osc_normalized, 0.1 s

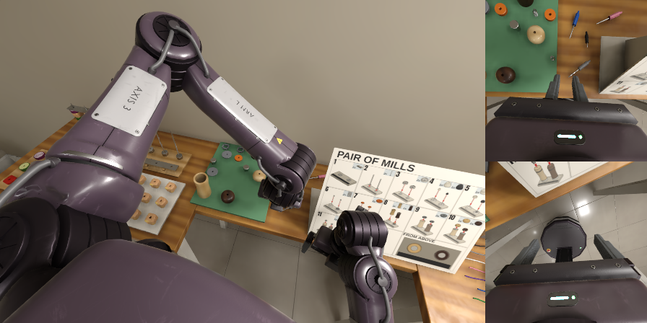R 371 -58 90, 0 0 -100, 0 -100 0, 110. L 460 130 119, 44 11 -89, 24 -97 -1, 24. Base. Head 33 49. Camera 120 43 676, 54 36 -76, 55 -84 0

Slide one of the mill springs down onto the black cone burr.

[0.000, 0.000, 0.000, 0.000, 0.000, 0.000, -1.00, 0.076, 0.083, -0.062, 0.000, 0.000, 0.000, 0.57, 0.000, 0.000, 0.000, 0.000, 0.000]
